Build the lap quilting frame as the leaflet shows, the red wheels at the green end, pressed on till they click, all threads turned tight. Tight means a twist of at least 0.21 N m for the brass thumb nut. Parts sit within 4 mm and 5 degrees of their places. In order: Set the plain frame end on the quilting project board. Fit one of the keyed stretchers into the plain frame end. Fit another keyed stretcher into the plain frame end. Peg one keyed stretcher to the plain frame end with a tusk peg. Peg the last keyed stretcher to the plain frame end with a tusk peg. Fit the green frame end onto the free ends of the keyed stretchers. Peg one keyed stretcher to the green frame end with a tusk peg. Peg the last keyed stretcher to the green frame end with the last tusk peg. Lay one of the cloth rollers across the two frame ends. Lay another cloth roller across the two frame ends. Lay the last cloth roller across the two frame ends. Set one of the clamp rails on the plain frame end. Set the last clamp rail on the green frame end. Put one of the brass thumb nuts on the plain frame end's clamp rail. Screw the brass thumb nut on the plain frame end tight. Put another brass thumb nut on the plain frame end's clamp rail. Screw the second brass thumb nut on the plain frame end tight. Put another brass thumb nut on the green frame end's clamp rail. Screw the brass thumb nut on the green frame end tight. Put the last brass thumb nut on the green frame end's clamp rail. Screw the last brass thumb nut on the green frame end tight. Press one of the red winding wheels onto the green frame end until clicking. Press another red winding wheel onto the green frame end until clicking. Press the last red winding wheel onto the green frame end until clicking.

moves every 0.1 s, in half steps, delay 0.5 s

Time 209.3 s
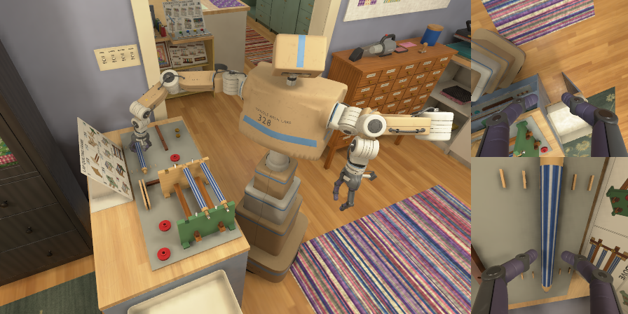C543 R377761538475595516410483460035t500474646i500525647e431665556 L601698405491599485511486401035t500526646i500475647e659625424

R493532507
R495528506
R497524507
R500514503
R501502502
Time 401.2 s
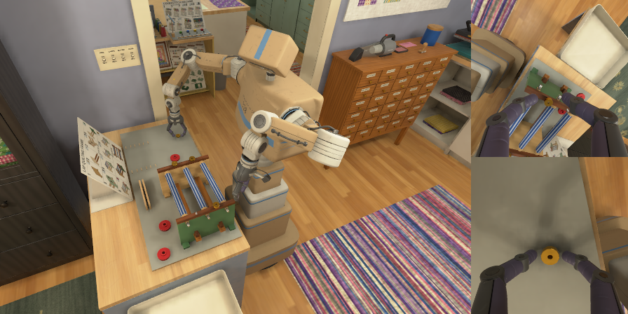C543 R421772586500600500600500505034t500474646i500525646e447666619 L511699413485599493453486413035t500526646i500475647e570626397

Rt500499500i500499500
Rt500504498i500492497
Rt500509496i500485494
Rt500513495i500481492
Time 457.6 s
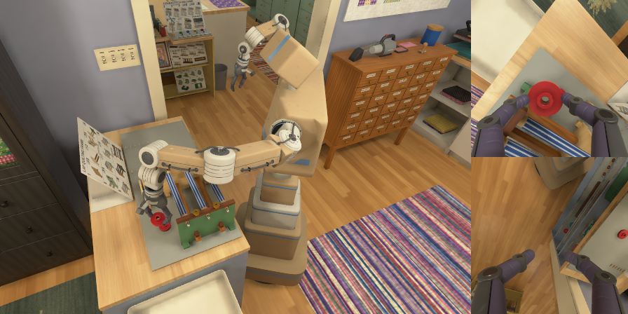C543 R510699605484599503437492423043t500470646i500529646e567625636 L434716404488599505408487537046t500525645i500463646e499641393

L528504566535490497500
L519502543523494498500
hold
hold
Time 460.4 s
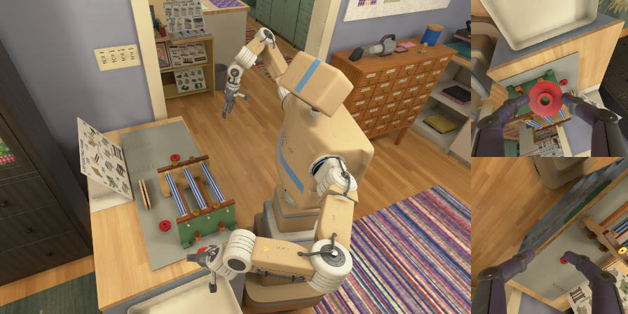C543 R497699541483599498462492408043t500470646i500529646e543625586 L481713359469582548405476480046t500525645i500463646e563653324

R484522485498462497500 L531510564528494502500
R474530477496446498500t500511500i500489500 L543514587540492503500
R468534473495436496500t500502499i500496499 L551516604548490505500
R466536470493430497500t500510496i500485494 L555516613554492503500
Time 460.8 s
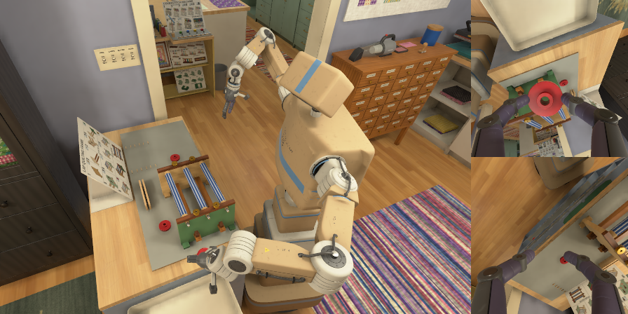C543 R498699540483599498462492408043t500470646i500529646e544625586 L481713359469582548405476480046t500525645i500463646e562652324

R466536470492430499500t500502500i500498500 L555516613556494502500
R466538470491430501500t500509498i500487496 L554516612556494502500
R466538470490430503500t500499502i500503503e437532464 L552518613556494502500
R466536470488430504500t500504499i500493498e437534461 L546524605550496501500
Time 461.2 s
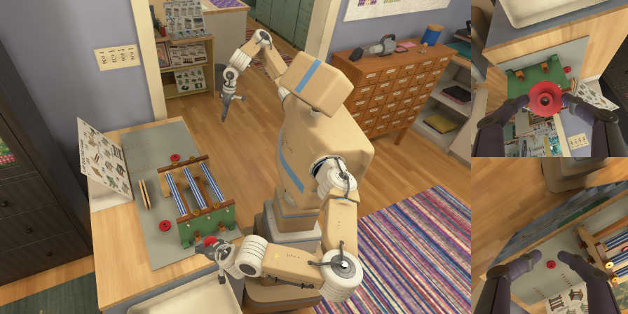C543 R493704537487599492490491401021t500481646i500519646e540627585 L487715373466570562406479472046t500525645i500463646e569658321

R466538470486430505500t500512495i500483492e438530456 L535532593542498499500
R467538472486432508500t500501500i500498500e445520451 L518538566524500500500
R467538472485432511500t500495503i500508504e442528448 L505538541e442540522
R466536470484432512500e443536445 L502526520503500500500e459524518
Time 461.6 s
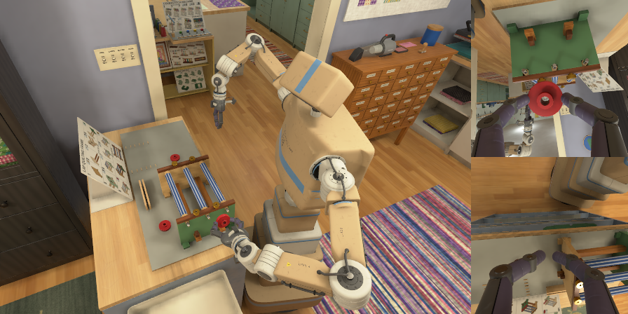C543 R484713529496598481545485412004t500488644i500509644e529632580 L498718400461539584408492460046t500525645i500463646e578668319

R469536471481434511500 Le474514512
R469538471481434514500 L504502502
R469538471479434515500
R469538471477436516500i500501500
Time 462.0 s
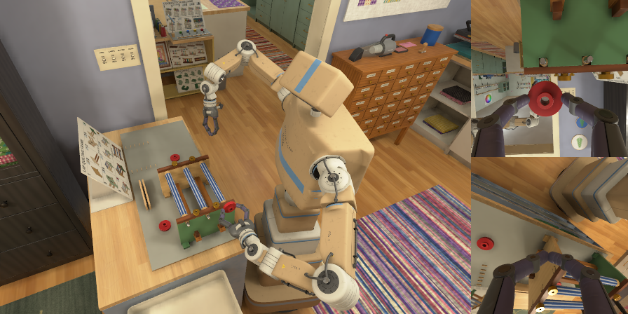C543 R477720523504596473579480442000t500491644i500505643e522636576 L502724414461522589409501459046t500525645i500463646e572675321

R473538470477438516500e447554417
R479538464477442516500e449562413
R490536455481452514500
R504532455488470511500
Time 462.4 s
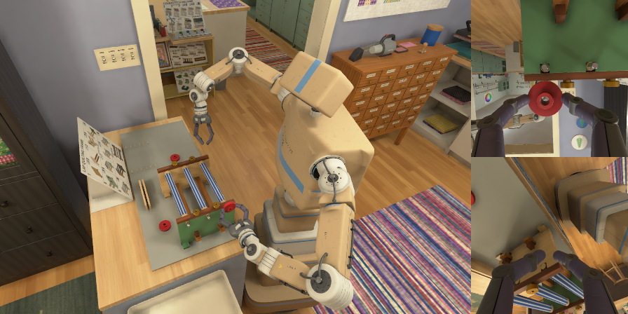C543 R468729516513592462598484494011t500486646i500513646e512643565 L501726415460521589409501459046t500525645i500463646e570678322

R518520460495488506500
R520512476
hold
hold
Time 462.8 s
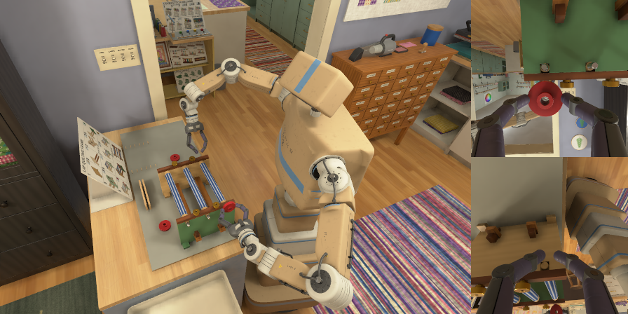C543 R462737508521587455593496537012t500486646i500514646e505651553 L501726415460521589409501459046t500525645i500463646e570678322

hold
hold
hold
L507500500
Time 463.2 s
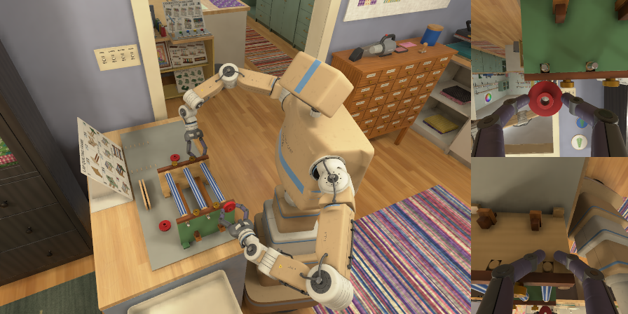C543 R463739502521587455591500542012t500486646i500514646e504653552 L501726415460521589409501459046t500525645i500463646e570678322

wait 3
L504502502
R510502500 L504506502
R510502497 L502510503
R512502496 L502512503
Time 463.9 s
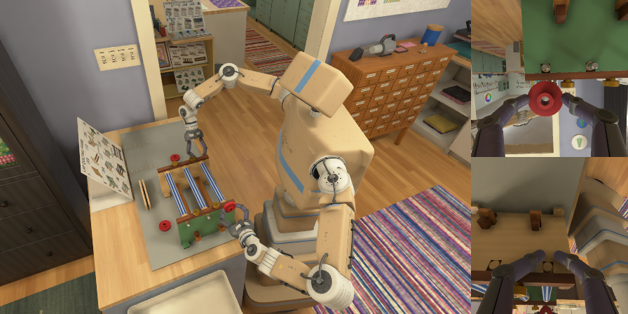C543 R463739502521587455591500542012t500486646i500514646e504653552 L502726415460521589409501459046t500525645i500463646e570678322

R512500496 L502512503
R512500496 L504512502
R510500497 L504512502
R512502499 L504512502
L502512503
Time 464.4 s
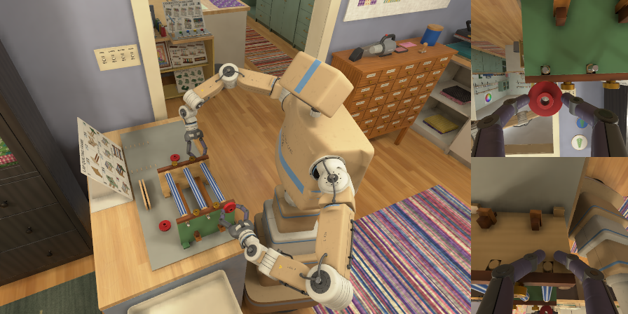C543 R464739501521587455591500542012t500486646i500514646e504653552 L502728415460521589409501459046t500525645i500463646e569678323

L502512503
L502512503
L504512502
L504512502
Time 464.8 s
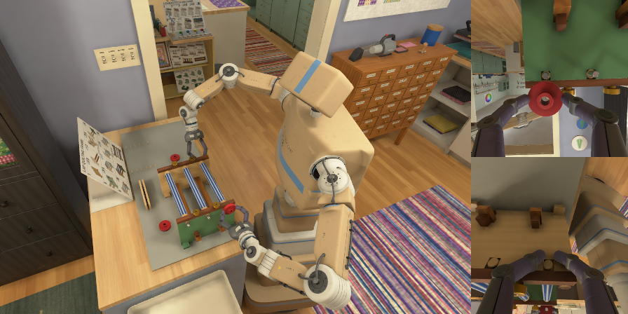C543 R464739500521587455591500542012t500486646i500514646e504653552 L502730415460521589409501459046t500525645i500463646e569679323

L504512502
L502512503
L502510503
L502510503
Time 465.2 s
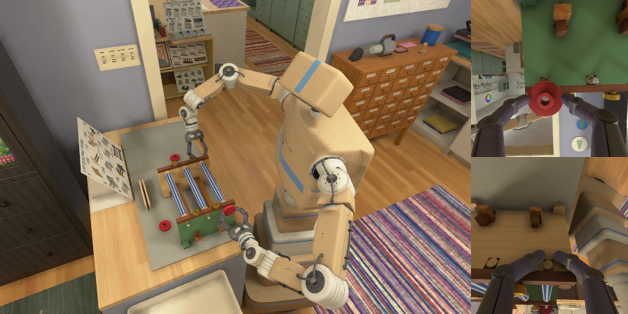C543 R464739500521587455591500542012t500486646i500514646e504653552 L501733416460521589409501459046t500525645i500463646e568681324

L502512503
L502512503
L504512505
L502508506
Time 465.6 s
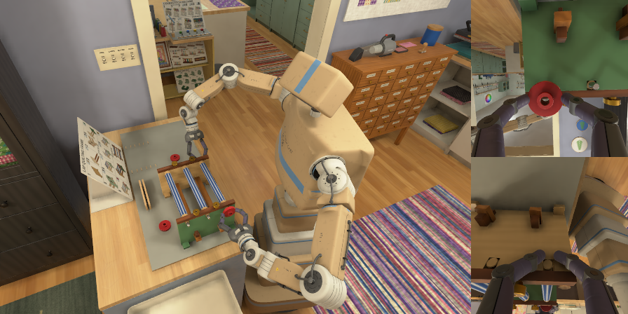C543 R464739500521587455591500542012t500486646i500514646e504653552 L501735416460521589409501459046t500525645i500463646e567683325

L500504510
L498502511
L498500511
L500500510t500475490i500542485
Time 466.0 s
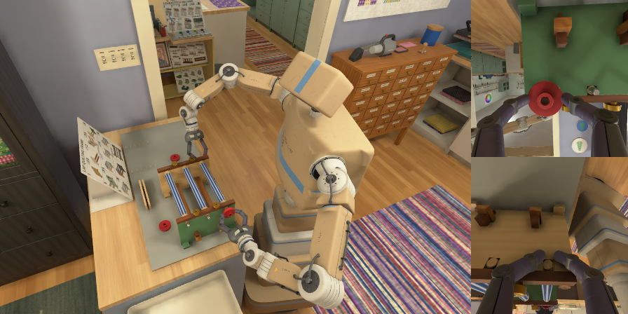C543 R464739500521587455591500542012t500486646i500514646e504653552 L501738416460521589409501459046t500525645i500463646e566684325

L500498510
L498500511
L498500511
L500500507
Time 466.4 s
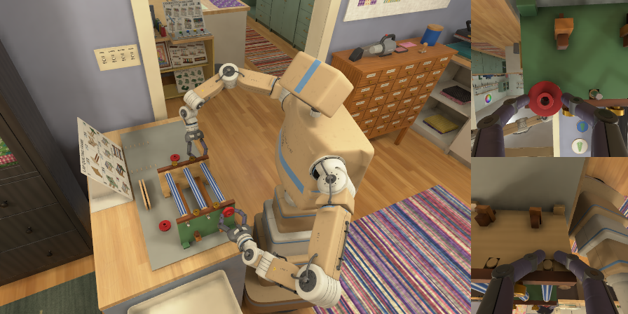C543 R464739500521587455591500542012t500486646i500514646e504653552 L500738418460521589409501459046t500525645i500463646e564685326

hold
hold
L504500502
hold
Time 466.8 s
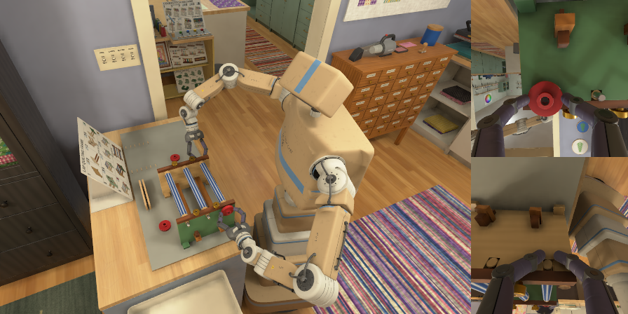C543 R464739500521587455591500542012t500486646i500514646e504653552 L499738420460521589409501459046t500525645i500463646e563686327

hold
R510500500
hold
R508502501
R508502501
hold
R510500500 L502500503t500471488i500545482
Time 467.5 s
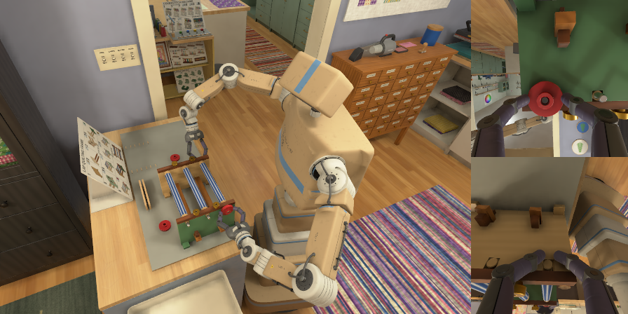C543 R464739500521587455591500542012t500486646i500514646e504653552 L499738420460521589409501459046t500525645i500463646e563686327

R512502496 L500500507i500546481e475504513
R513502493 L498500511i500547481e472506516
R515502489 L498498514e472508516
R518502487499498498500t500499500 L496498518
R518502484 L496498522
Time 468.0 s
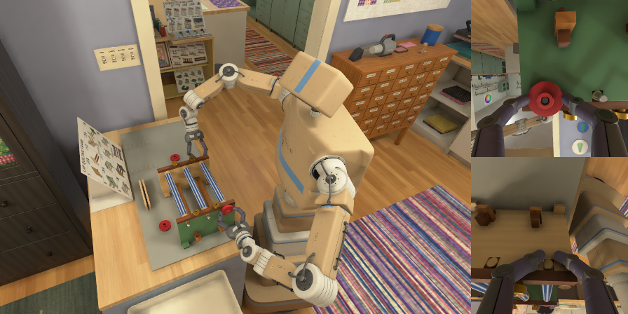C543 R464739500521587455591500542012t500486646i500514646e504653552 L499738421460521589409501459046t500525645i500463646e563686327

R519500482 L493498525t500470487i500547482
R519500479 L494500526
Ri500498500 L494500526
R520500476t500504499i500493498
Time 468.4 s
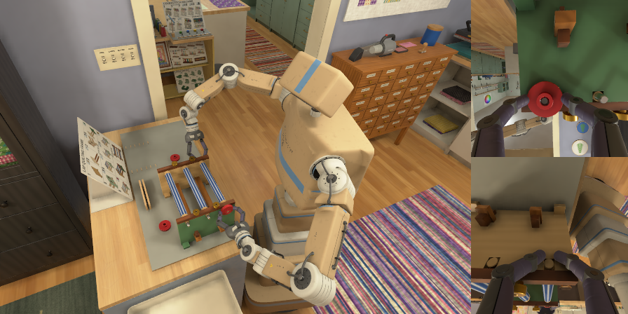C543 R464739499520587455591500541011t500486646i500514646e504653552 L499738421460522589409501459045t500524645i500463646e562686328

R519500479t500507498i500489496 L496500522
R517500485t500508497i500487495 L499500516
R514500492 L503498508
R512500499t500497501i500508503 L507498500
R509500506t500496502 L509500496
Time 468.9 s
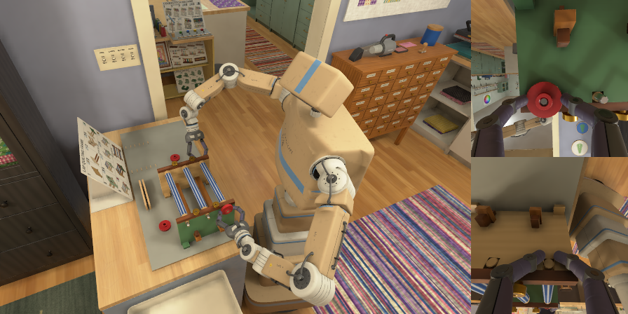C543 R464739499520588456591499541011t500486645i500514646e504653551 L498738421460522589409501459045t500523644i500462645e561686328

R509500509t500495502i500510504 L510500493
R509500509t500497502 L509500491
Rt500500501
Rt500501500
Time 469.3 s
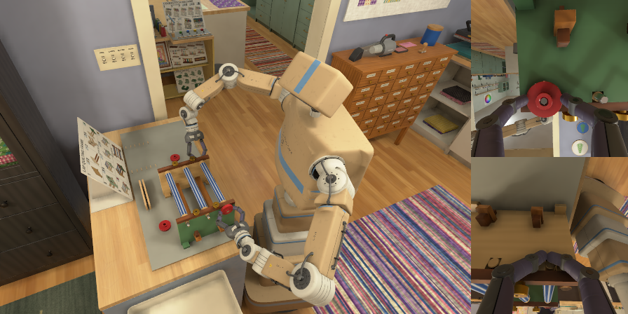C543 R464739499521587455591499542000t500489644i500504643e504653551 L499738421460521589409501459045t500524645i500462646e562686327

R508502501
hold
hold
Lt500481493i500530492
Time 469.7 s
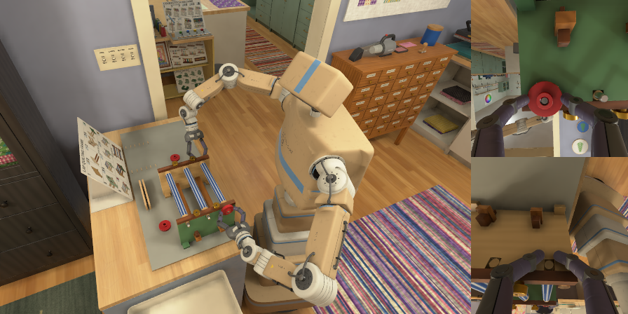C543 R464739500522586455591500542013t500484647i500514646e504653551 L499738420460521589409501459045t500524645i500463646e563685327

Lt500497499i500505500
Lt500502500i500498500
Lt500504500i500497500
L504502499t500511500i500493500
Lt500516500i500492500
Lt500512500i500496500
Li500503500
R507496507 L507498493t500501501
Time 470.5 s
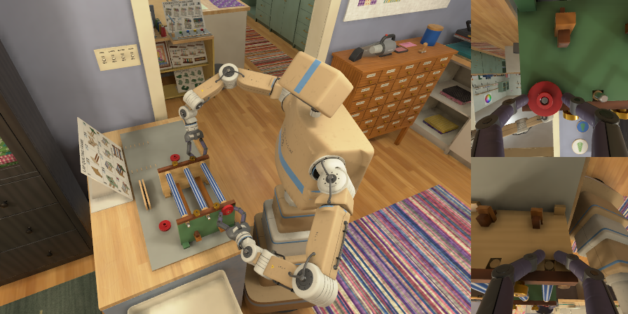C543 R464739500522586455591500542012t500486646i500514646e504653551 L499738420460521589409501459051t500527645i500460646e563685327

R502478520 L516494474
R503460535501502502500 L523490454
R517446547506502505500 L527486441
R538442556514502509500 L518480433496498498500
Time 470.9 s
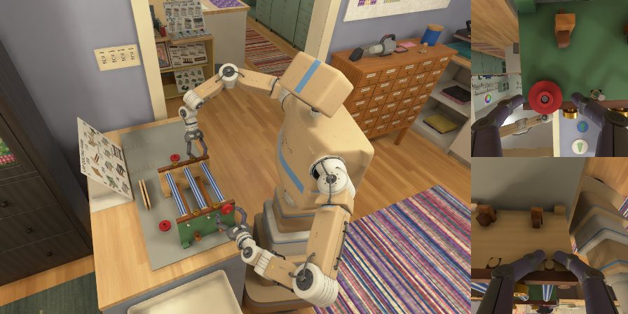C543 R464739500522586455591500542012t500486646i500514646e504653551 L500738420460521589409501459070t500541645i500455646e563685327

R560436563521504515500e535452551 L493468421488498494500
R573436566524506520500e547458562 L468458412482498488500
R579436569527504520500e552458554 L452450406478498486500
R581436567528504519500 L450452403476496488500
